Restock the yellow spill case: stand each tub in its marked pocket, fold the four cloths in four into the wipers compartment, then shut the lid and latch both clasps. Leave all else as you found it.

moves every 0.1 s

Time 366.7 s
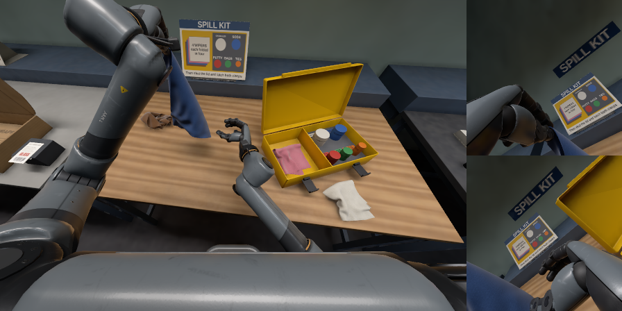C555 R493604351416518552552500585038t517520624i526574625m506574624r487540566e566622234 L455545369497582558504558418000t517459625i524446626m506454624r486457556e408586286 E500555

hold
hold
R501499499 L500499499500502500500
R502499499499499500500 L501499498500504500500
R503499499 L502499497500506499500
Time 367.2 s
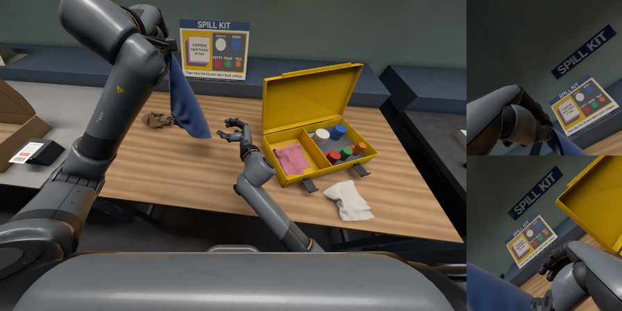C555 R493603351416518551552500586038t517520624i526574625m506574624r487540566e567622234 L456545368499582558501558418000t517459625i524446626m506454624r486457556e407587286 E500555

R504499499500498500500 L504498497501509499500
R506500499500498499500 L505497496501512499500
R506500499500498499500 L505497495501513500500
R507499499500497499500 L505497495502514500500
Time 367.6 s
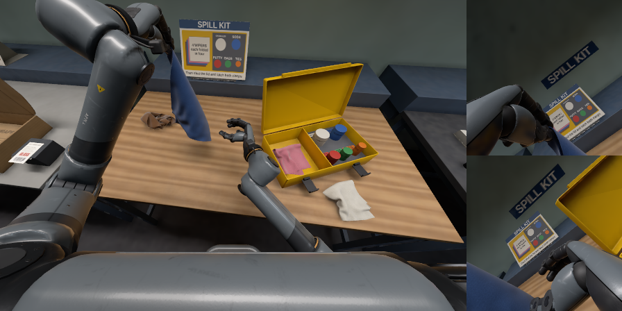C555 R495603350414519548549500587038t517520624i526574625m506574624r487540566e571621235 L458544366510581558487559420000t517459625i524446626m506454624r486457556e406589283 E500555

R508499499500497499500 L505497495502515499500
R509499499499496499500 L505497496501515499500
R509498498499496500500 L505497496501514499500
R510499498500496499500 L506497496501514499500
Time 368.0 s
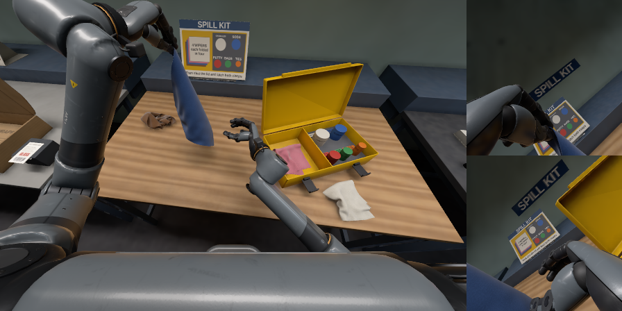C555 R499603349412520543544500590038t517520624i526574625m506574624r487540566e579619237 L461543364523579556472561426000t517459625i524447626m506454624r486457556e405590280 E500555

R511499498500495499500 L506497495501515499500
R512498498500495499500 L505497495501515499500
R513499498499495499500 L505497496501514499500
R513498498499495499500 L505497496501514499500
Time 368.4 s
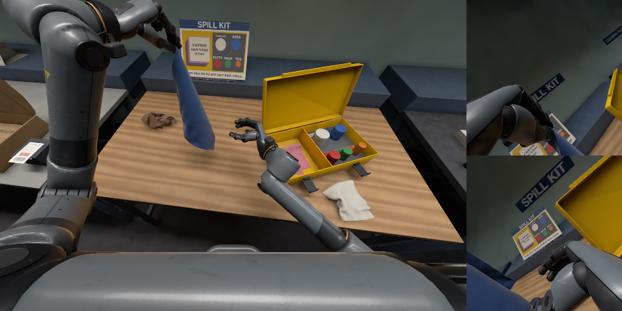C555 R504602348409522536537500593038t517520624i526574625m506574624r487540567e590615239 L464541362536578551457562435000t517459625i524447625m506453624r486457556e404591279 E500555

R513498498500495499500 L506497496501515499500
R512498498500494498500 L506497496501515499500
R512499498499494498500 L505497495501514499500
R512499498499495499500 L506497496501514499500
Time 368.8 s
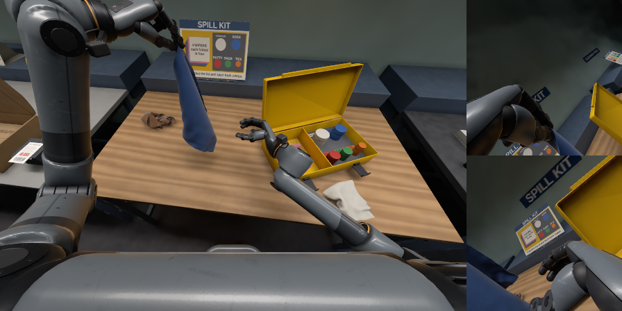C555 R509602347407524529530500595038t517520624i526574625m506574624r487540567e601608241 L466540361546577544447564445000t516459625i524447625m506453625r486457556e404590280 E500555

R511498498500495499500 L506497496502515499500
R510498498500495499500 L505497496502515499500
R510499498499495499500 L505497496501514499500
R510499498499494499500 L506497495501514500500
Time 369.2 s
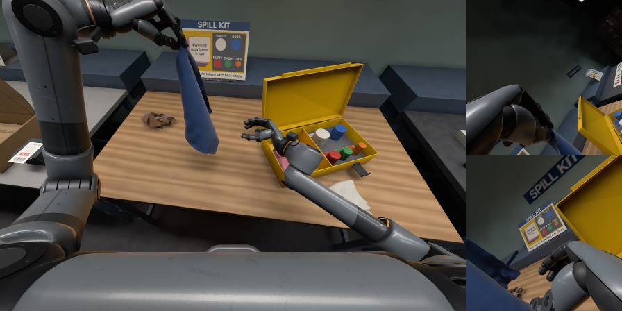C555 R514601346406525522523500597038t517520624i526574625m506574624r487540566e609600243 L469539359556575535437566459000t516459625i524447625m506453625r486457556e406589282 E500555

R509499497500494499500 L506497494501515500500i499511496
R508499497500495499500 L507498494500515499500
R508499497500495499500 L507499493500514499500
R507499497500495499500 L506499492500514500500
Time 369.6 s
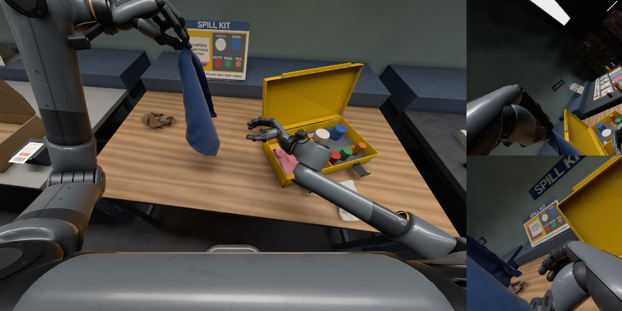C555 R518601345405527514514500599038t517520624i526574625m506574624r487540567e616591245 L472538355563574522430567476000t516459625i524448625m506452625r486457556e408587286 E500555

R506499497500494499500 L507499491500515500500
R506499498500494500500 L508499491500515500500
R506499498500495500500 L507500491500514500500
R505500497500495499500 L507500491500514500500
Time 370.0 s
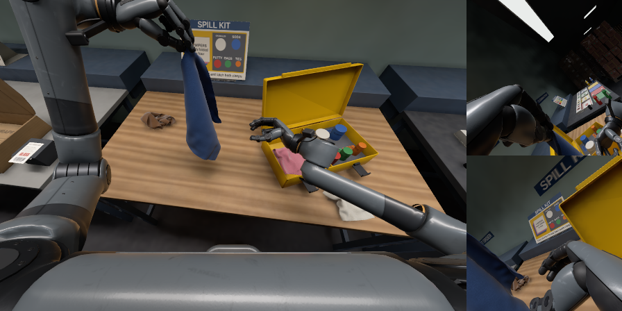C555 R520600343404527506506500600038t517520624i526574625m506574624r487540567e621583247 L476538351566574508426567492000t516459625i524448625m506452625r486457556e411585290 E500555

R505500497500495499500 L507500490500515500500
R505499497500494499500 L508499490500515500500
R505499497500494499500 L508500491499514500500
R506499498500495500500 L508500491500514500500
